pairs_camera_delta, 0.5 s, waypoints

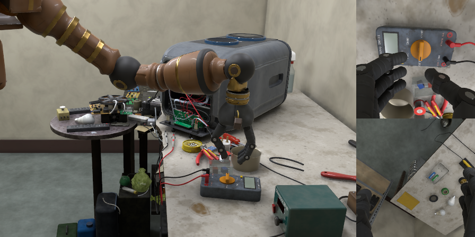R -116 -175 462, -3 94 33, 66 -23 71, 126, tips 0 -75 145, 23 74 147, 0 74 147, -23 74 147. L 147 95 1071, -3 95 32, -99 -8 15, 25, tips 0 22 144, 23 -21 147, 0 -21 147, -23 -21 147. Camera 544, 3 -95 -33

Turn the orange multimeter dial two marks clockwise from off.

R: position x=+0 y=+0 z=+0 | L: position x=-14 y=+52 z=+4 rotation rx=+0.1 ry=-1.2 rz=-0.7 grip=+1 thumb thumb_x=+0 thumb_y=+0 thumb_z=+0 index index_x=+0 index_y=+0 index_z=+0 middle middle_x=+0 middle_y=+0 middle_z=+0 ring ring_x=+0 ring_y=+0 ring_z=+0
